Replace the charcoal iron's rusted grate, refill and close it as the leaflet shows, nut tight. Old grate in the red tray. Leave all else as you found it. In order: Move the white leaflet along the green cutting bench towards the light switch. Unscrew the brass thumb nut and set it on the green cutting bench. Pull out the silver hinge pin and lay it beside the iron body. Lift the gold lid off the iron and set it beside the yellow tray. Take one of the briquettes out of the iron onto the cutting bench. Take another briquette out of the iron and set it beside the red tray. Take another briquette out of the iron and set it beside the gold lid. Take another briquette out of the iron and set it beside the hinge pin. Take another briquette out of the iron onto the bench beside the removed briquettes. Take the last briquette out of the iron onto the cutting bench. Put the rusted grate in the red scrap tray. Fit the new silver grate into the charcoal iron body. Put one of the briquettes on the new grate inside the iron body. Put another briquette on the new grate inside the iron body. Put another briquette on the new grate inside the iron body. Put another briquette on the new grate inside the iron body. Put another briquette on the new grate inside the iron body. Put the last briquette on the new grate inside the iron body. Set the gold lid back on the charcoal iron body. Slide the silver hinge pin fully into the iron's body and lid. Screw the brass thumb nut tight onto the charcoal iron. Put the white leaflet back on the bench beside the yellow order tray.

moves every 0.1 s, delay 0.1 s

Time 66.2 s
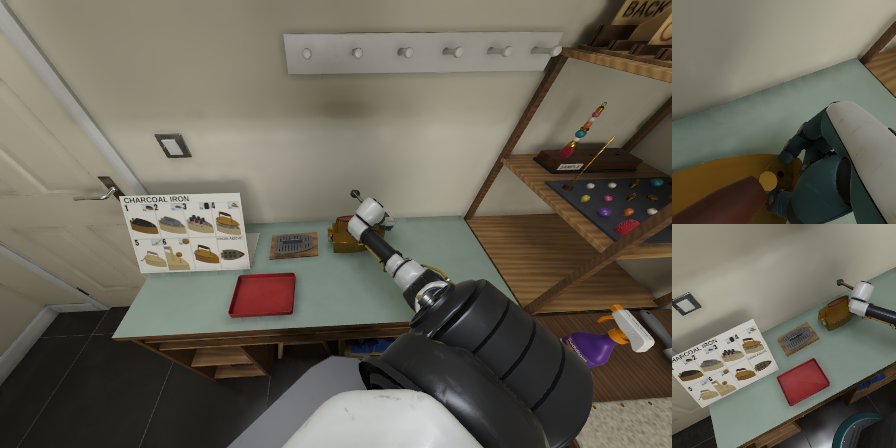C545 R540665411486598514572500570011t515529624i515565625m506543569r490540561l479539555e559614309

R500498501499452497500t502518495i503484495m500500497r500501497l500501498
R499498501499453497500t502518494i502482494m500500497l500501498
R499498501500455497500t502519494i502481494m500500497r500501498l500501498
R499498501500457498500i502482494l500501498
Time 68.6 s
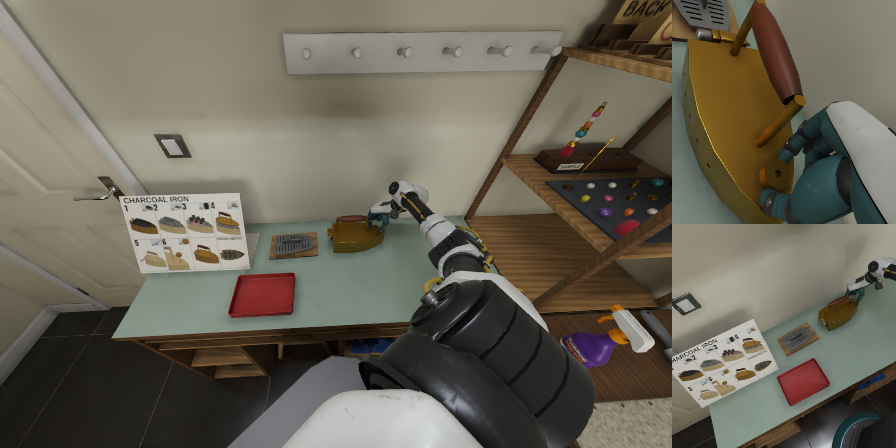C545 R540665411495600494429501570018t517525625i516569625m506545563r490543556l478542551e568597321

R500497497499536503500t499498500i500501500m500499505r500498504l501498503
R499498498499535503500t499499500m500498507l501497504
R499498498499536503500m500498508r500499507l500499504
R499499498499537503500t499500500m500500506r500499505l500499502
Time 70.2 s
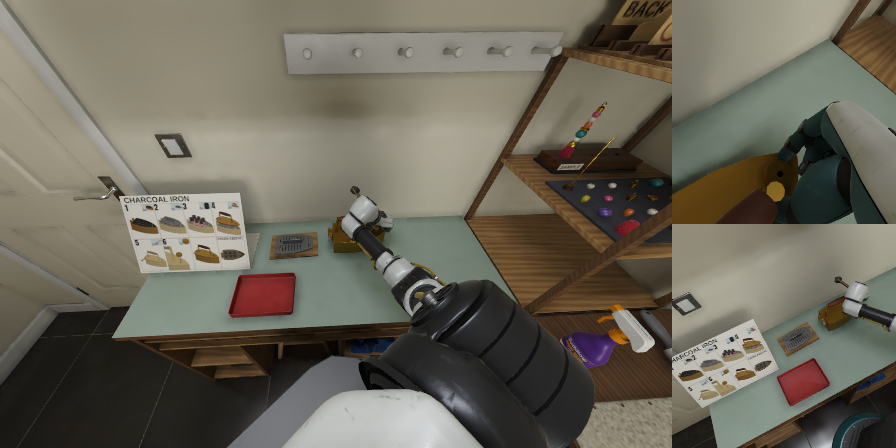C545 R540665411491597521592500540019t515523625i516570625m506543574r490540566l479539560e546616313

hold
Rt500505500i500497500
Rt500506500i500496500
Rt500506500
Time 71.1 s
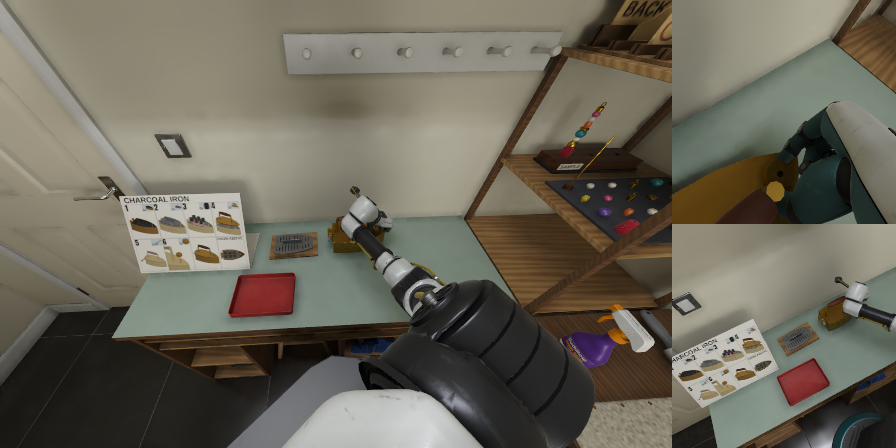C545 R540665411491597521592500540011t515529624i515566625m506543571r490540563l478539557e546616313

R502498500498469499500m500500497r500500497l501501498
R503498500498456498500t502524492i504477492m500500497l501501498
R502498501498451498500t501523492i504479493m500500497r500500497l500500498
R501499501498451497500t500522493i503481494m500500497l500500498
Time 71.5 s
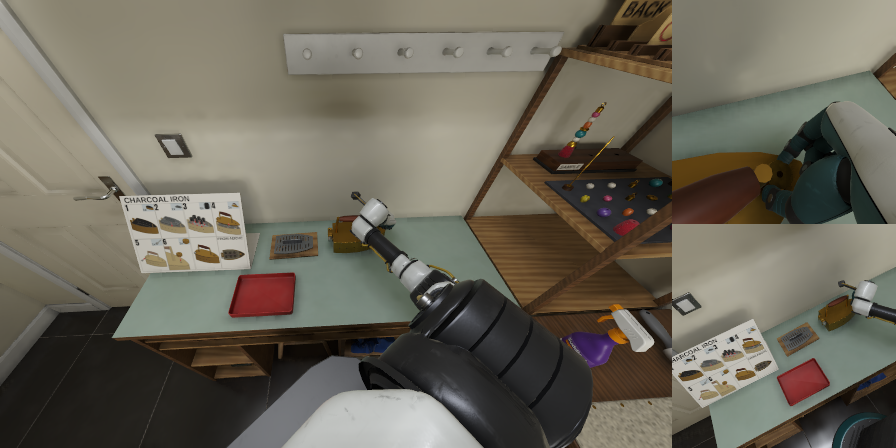C545 R540665411485598512563500578010t517529624i515565625m507543568r490540560l479540555e560613310

R500499501498451497500t499520493i503482494m500500497r500501497l500500498
R500499501499453497500i503483495m500500497l500501498
R500499501500455498500t499519494i503484495m500501498r500501498l500501498
R499499501500458498500t498518494m500501498r500501498
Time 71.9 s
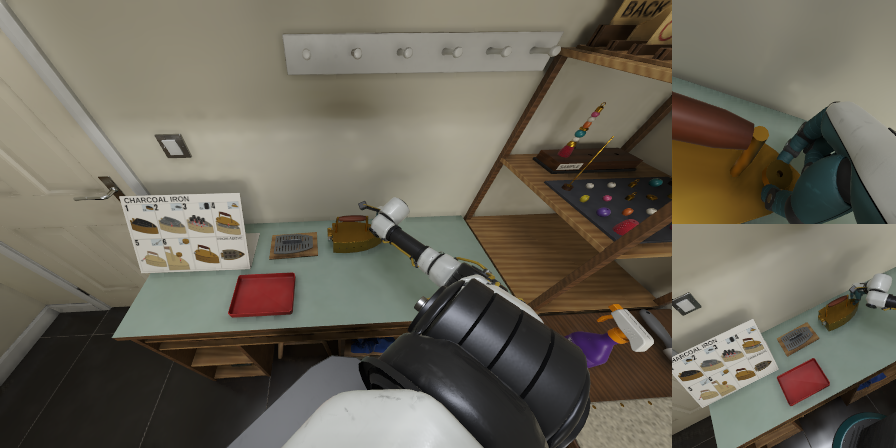C545 R540665411485599501507500600011t517529624i516565625m507544564r490541557l478541552e573605311

R499499500501461498500m500501499l500501499
R499499500501464497500r499501499
R499499500501465497500t498519494i502483495r499502499
R499499500501465498500i502482494
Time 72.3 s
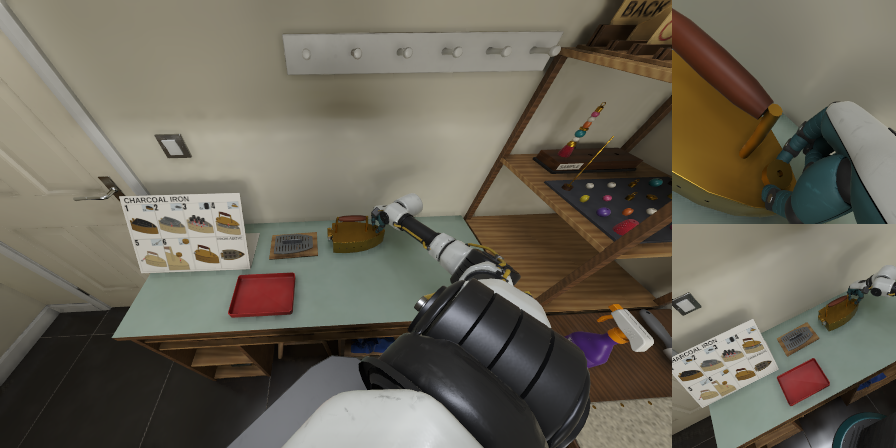C545 R540665411490599495459500591011t517529624i515565625m507545563r490542556l478542551e574599315

R499499500501464498500
R499499500502462498500
R499499500502461498500
R498499499502468499500
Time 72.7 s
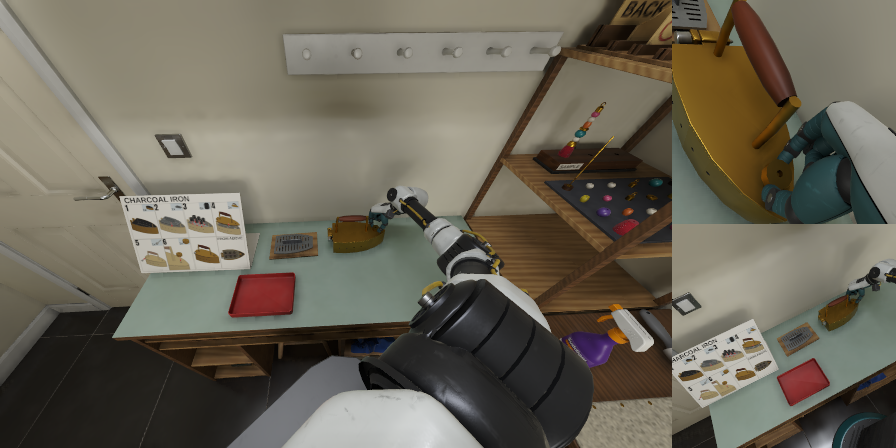C545 R540665412495600494422500562011t517529624i515565625m507545563r490543556l478542551e566596324

R498499498501482500500
hold
hold
hold
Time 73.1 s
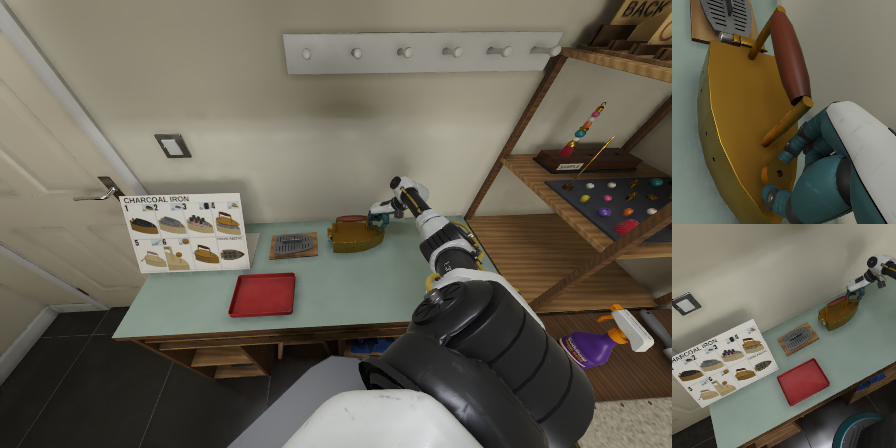C545 R540665412496600494413500549011t517529624i515565625m507545563r490543556l478542551e560595328

Rt499509498i502491498
R499499499500504500500t501500500i500499500
R500499499499516500500t500498500i500502500
R501500499498528501500t500497500i500503500
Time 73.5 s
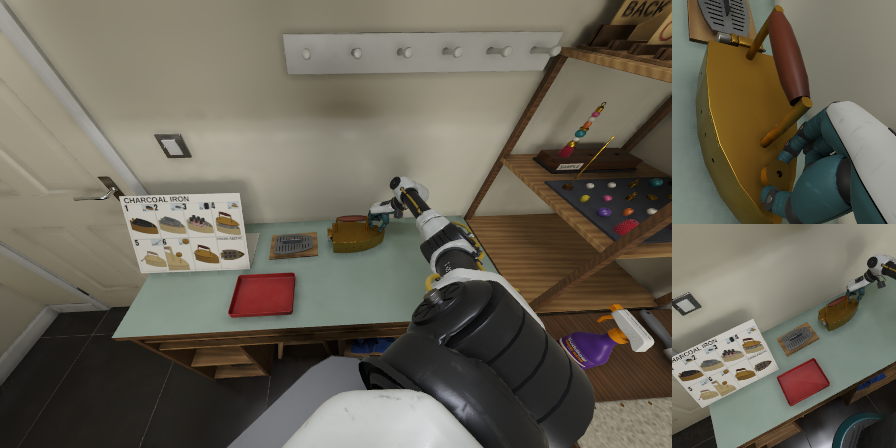C545 R540665412496600494417500555014t517527624i515567625m507545563r490543556l478542551e563596326

R501499498498536501500
R499498497499537502500
R498497497499536502500t500498500m500499503r500499502l500499501
R498498497499535503500t499498500i500501500m500500506r501496503l500500503
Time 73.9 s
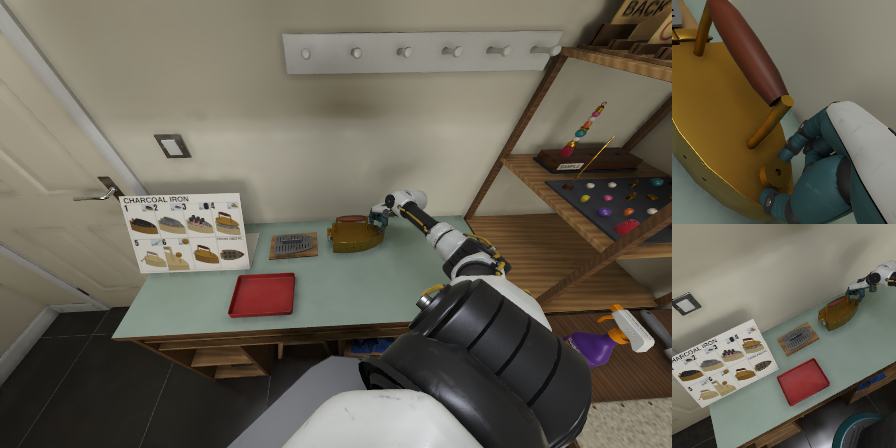C545 R540665411491599495450500587017t517525624i515569625m507544564r490543556l478542551e573598317

R499498498499536503500m500500506r500499505l500499504
R499498498500536503500t499499500m500500506r500499503l501497504
R500498499500538503500i500501500m500499505r500501505l501498505
R500498498500541503500r500499505
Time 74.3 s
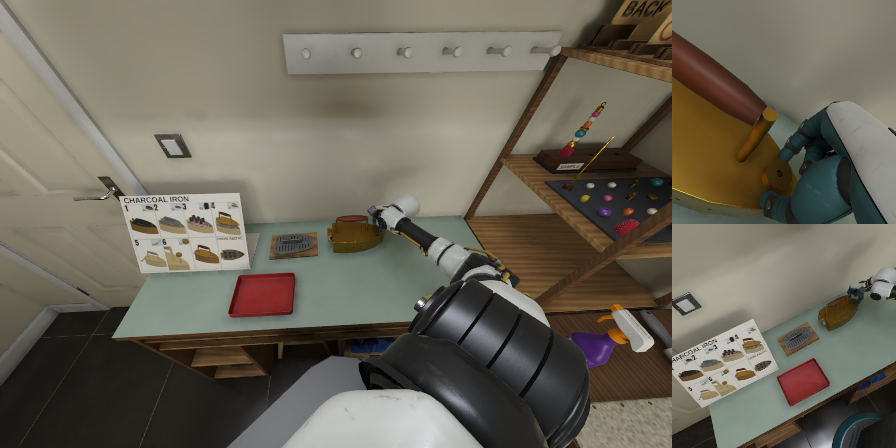C545 R540665411486599499494500600018t516524624i515570625m507544572r490541561l478539557e574603311

R500498498500545503500
R499498498501550503500m499500502r500500502l501500501
R498498498502554503500r500500501
R498499498503556503500r500500501l500500501
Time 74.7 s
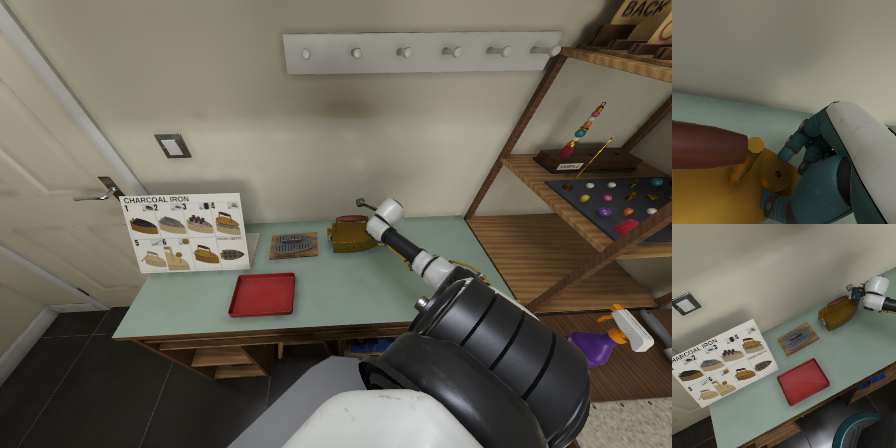C545 R540665411484598510554501584019t516523624i515571625m506543574r490540565l479539559e563612309

R498498498503556502500
R498499497502544501500
R498498498501524500500
R499499498
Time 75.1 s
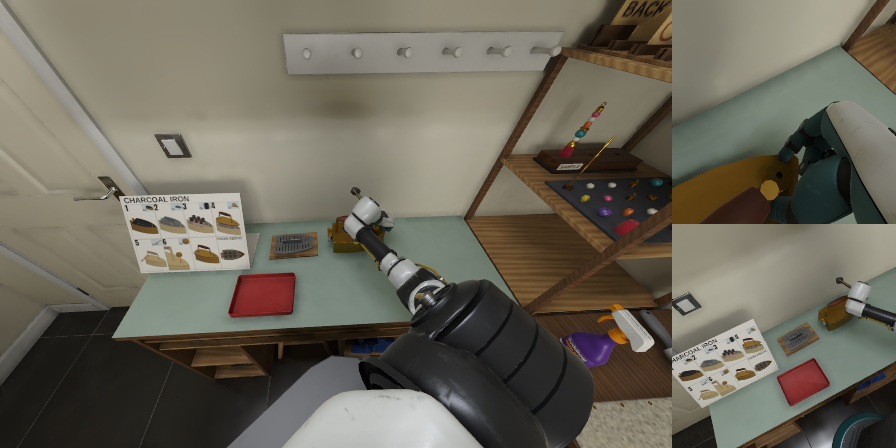C545 R540664411491597521591500541019t516523624i515571625m506543574r490540566l478539560e547616312

hold
hold
R500498499
Rt499501500i499500500
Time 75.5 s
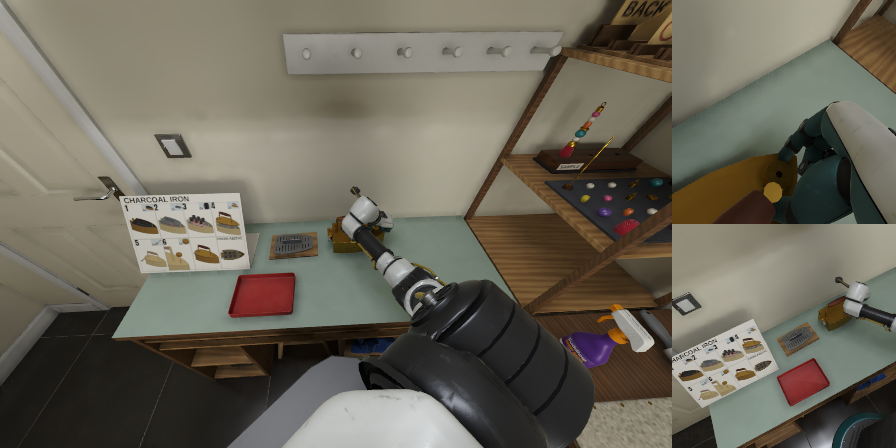C545 R540665411491597521591500541019t516523624i515571625m506543574r490540566l478539560e546616313

Rt499505500i499497500
Ri500497500
Rt500505500i500496500
Ri500496500
Rt500499500i500496500
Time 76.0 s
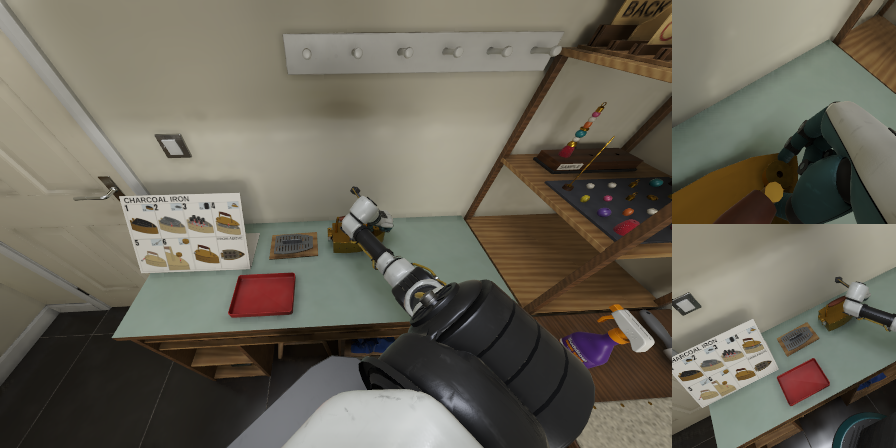C545 R540665411491597521591500541013t515528625i515568625m506543574r490540566l478539560e546616313

Rt500502499i500499500
Rt501511497i501492498m500500498r500500498l501500498
Rt502520494i503484495m501500497r500500497
Rt502522493i503481493m501500497r500500497l501500497
Rm500500497r500500497
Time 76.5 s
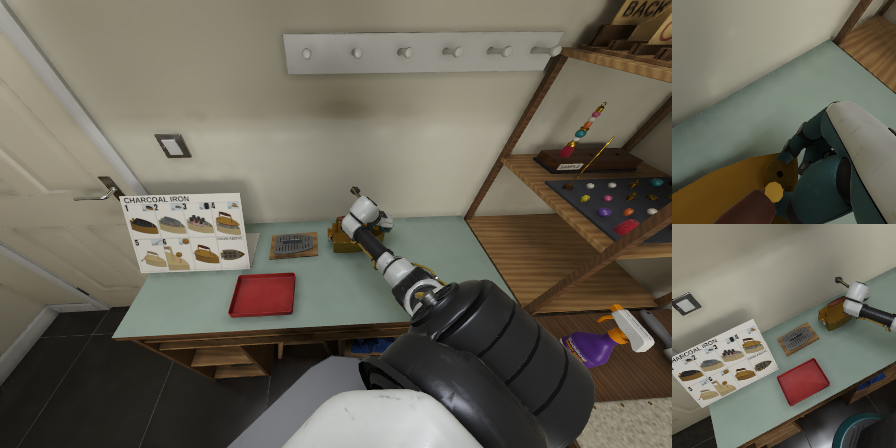C545 R540665411491597521591500541010t515529624i516565625m506543572r490540564l479539558e546616313

R501498500499490500500t502521493m500500497r500500497l501500497
R501498500498473499500m500500497r500500497
R501498501498459498500m500500497r500500497l500500498
R501498501498452498500m500500497r500501497l500500498
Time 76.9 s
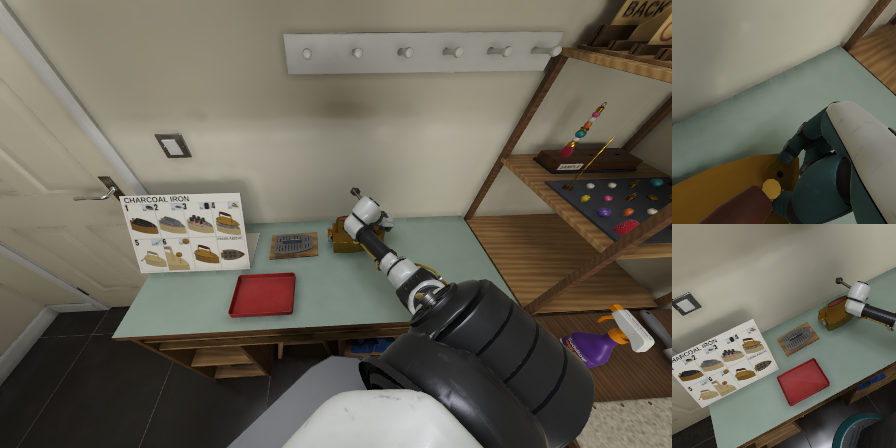C545 R540665411488598517581500558010t515529624i516564624m507543568r490540560l479539555e555615310

R501498501498451498500
R500498501498451497500i502483495m500500497r500501498l500501498
R499498501499452497500
R499498501500454497500t501520494i503484495m500501498r499501498
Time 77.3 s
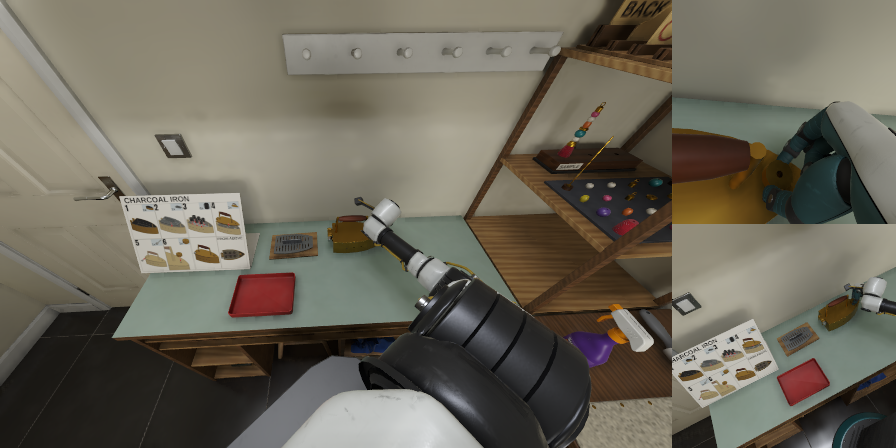C545 R540665411485599505532501595010t516529624i515564625m507543565r490541558l479540552e570608310

R499498501500457498500t501518494i503485495l500501499
R499498501501461498500t500517495i502486496m500501499r500501499
R499498501501464498500t500516495m500501499r500502499l500501499
R499499500501465498500i502487496
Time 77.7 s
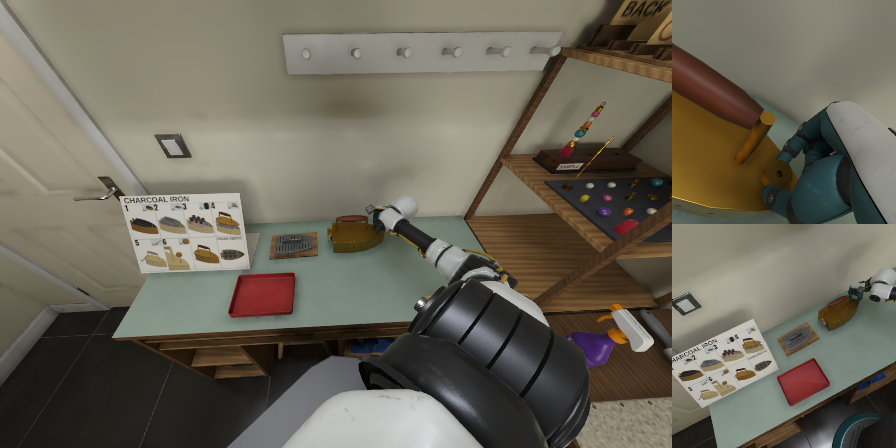C545 R540665411487599497478500598010t516529624i515565625m507544563r490542556l478541551e574600314

R499499500501464498500
R499499500501463498500t499515496
R498499500502463498500
R498499500502462498500t499516495
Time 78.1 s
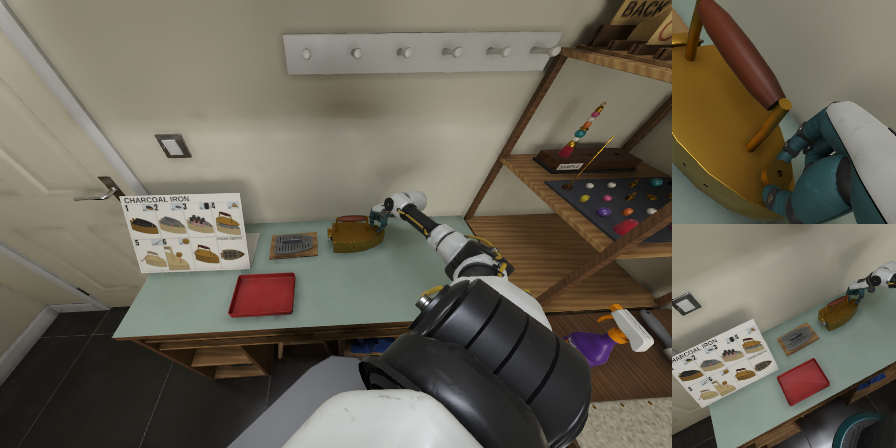C545 R540665412493600493437500577011t516529624i516565625m507545563r490543556l478541551e569597321

R498499499502466499500t499517495i501486496
R498498498501478500500
R498499498
hold
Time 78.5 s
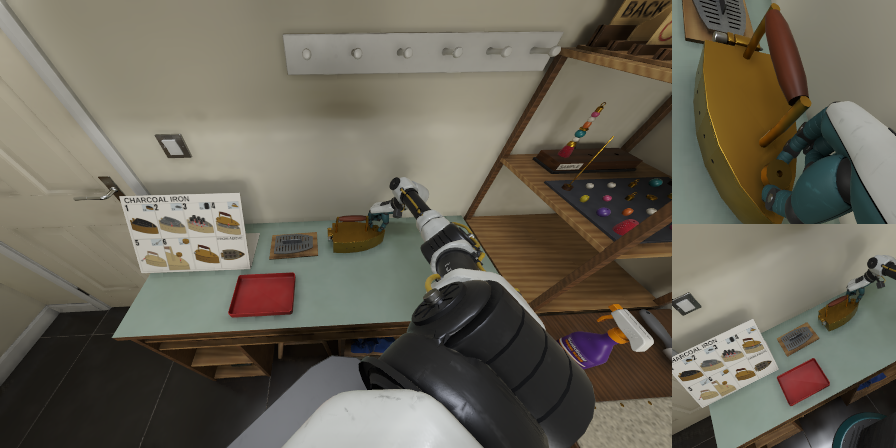C545 R540665412496600493413500550011t516529624i515565625m507545563r490543556l478541551e560595328

Rt498516495i502487496
Rt498513496i502489497
R499499499500501499500t500506499i501495499
R499499499500503500500t500499500i500501500
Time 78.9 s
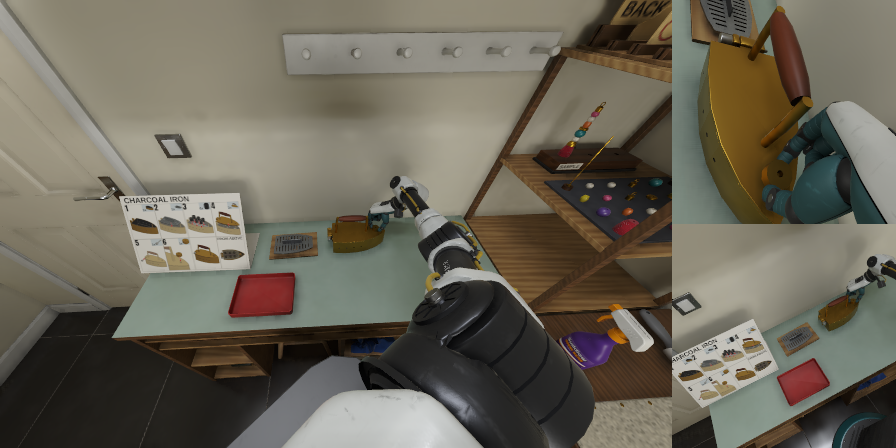C545 R540665412496600493413500549011t516529624i515565625m507545563r490543556l478541551e560595329

R500499499500513500500t500497500i499503500
R500499499499526501500t500497500i500504500
R500498498498535501500i500503500
R499497497498537502500t500498500i500501500m500499502r500499502l500499501
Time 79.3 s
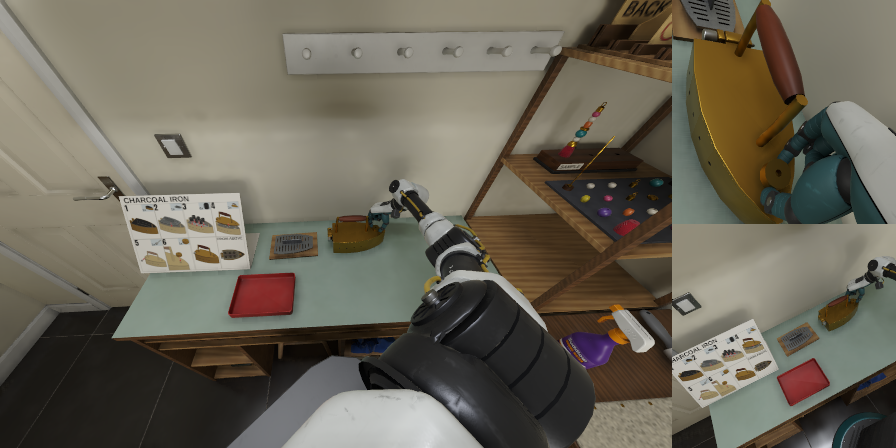C545 R540665412495600493426501567016t516526624i515568625m507545563r490543556l478541551e568597321

R499497497499536502500t499498500m500499505
R499498497499536503500i500501500m500499506r500497503l501497503
R499498498500536503500m500500506r500498505l501499505
R499499498500536503500m500500502
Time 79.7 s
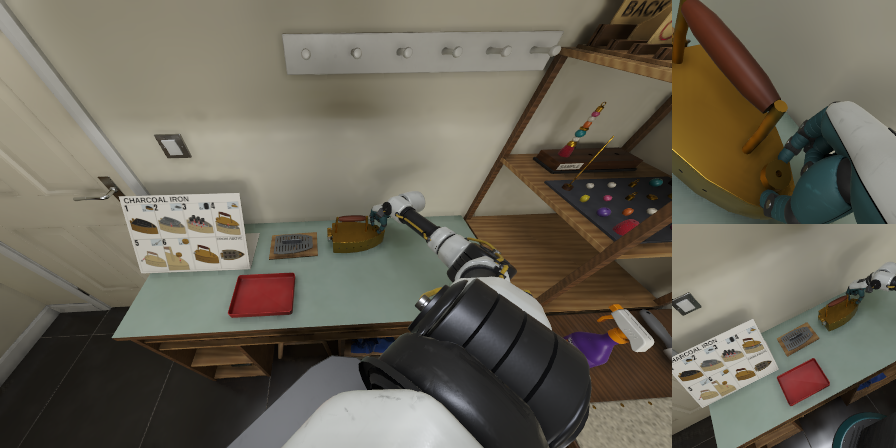C545 R540665411489599495464501593018t516524624i515569625m507544568r490541558l478539553e574600314

R499499499500537503500m500500502r500500503l500500502
R500499498500540503500m500500502r500500502l500500502
R500498498500544503500r500500502
R499498498501549503500m500500502r500500502l501500502
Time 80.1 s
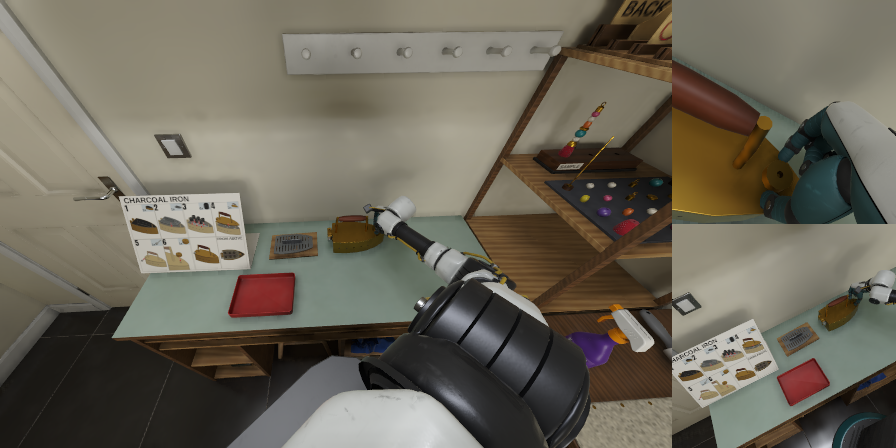C545 R540665411485599502513500599018t516524624i515570625m507544571r490540563l478539557e571607309

R499498498502553503500m499500502r500500502l501500502
R499499498502556502500m499500502r500500502
R498498497502556502500m500500502
R497498497502548501500r500500501
